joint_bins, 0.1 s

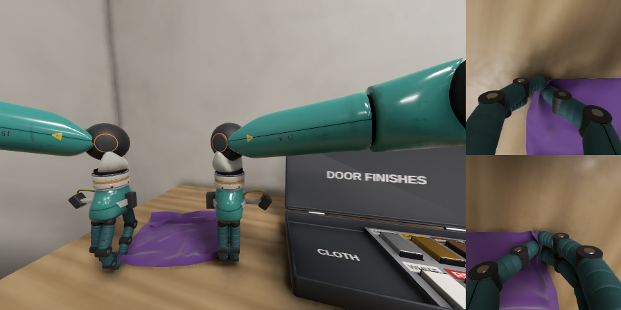R joints 90 16 -78 65 -98 81 60, 492 60 18, 0 1 -100, -99 -12 -1, 0, tips 0 -14 147, 12 2 147, -12 3 148. L joints 69 68 -69 100 -98 77 54, 465 293 17, 1 0 -100, 99 12 1, 6, tips 0 7 146, 12 -6 147, -12 -26 146. Torso joints 473. Base. Camera 198 12 266, 98 14 -13, 14 -99 0

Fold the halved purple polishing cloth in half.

128 128 128 128 128 128 128 0 128 125 128 128 128 128 128 128 128 128 128 128 128 128 128 128 0 128 122 126 128 127 127 128 133 127 128 128 128 128
